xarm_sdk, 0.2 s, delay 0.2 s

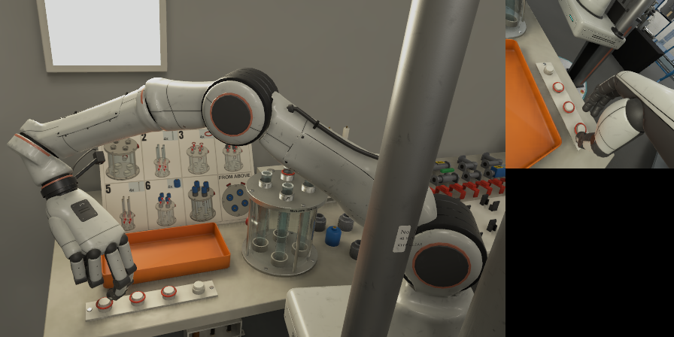R 281 529 71, 1 -1 -100, -71 -71 1, 44, tips 22 34 177, 34 99 178, 9 100 178, -14 57 94, -30 56 85. Base. Camera -405 374 642, 89 -16 -42, -15 -99 7
arm.set_servo_cartesian([281.1, 528.9, 71.3, 179.6, -0.8, -44.9])
arm.set_gripper_position(277)
arm.move_thumb(21.6, 33.6, 176.6)
arm.move_index(33.9, 99.3, 178.2)
arm.move_middle(8.9, 99.5, 177.7)
arm.move_ring(-13.8, 56.8, 93.6)
arm.move_little(-30.5, 55.6, 84.5)
base.move(0.0, 0.0, 0.0)

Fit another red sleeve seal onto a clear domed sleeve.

arm.set_servo_cartesian([278.2, 535.8, 66.7, 179.9, -0.1, -45.3])
arm.set_gripper_position(275)
arm.move_thumb(21.7, 33.6, 176.6)
arm.move_ring(-13.8, 56.7, 93.5)
arm.move_little(-30.0, 55.6, 84.3)
